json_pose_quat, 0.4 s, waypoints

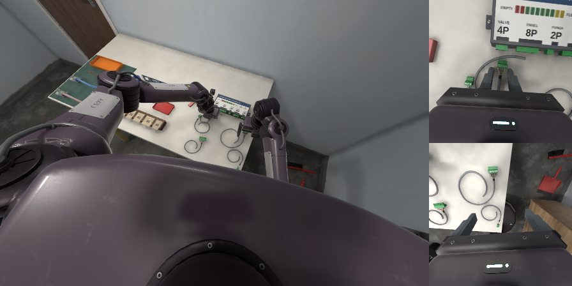R 435 -87 150, 0 0 -100, 0 -100 0, 110. L 590 144 19, 33 -6 -94, -18 -98 -1, 30. Camera 113 14 752, 38 9 -92, 23 -97 0
{"right": {"position": [0.435, -0.087, 0.150], "rotation": [0.001, 1.000, 0.000, -0.001], "gripper": 0.110}, "left": {"position": [0.590, 0.144, 0.019], "rotation": [0.013, 0.981, -0.088, 0.171], "gripper": 0.030}}

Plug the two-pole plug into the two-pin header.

{"right": {"position": [0.436, -0.132, 0.149], "rotation": [0.009, 0.998, -0.041, 0.038]}, "left": {"position": [0.582, 0.137, 0.066], "rotation": [0.013, 0.982, -0.092, 0.161]}}
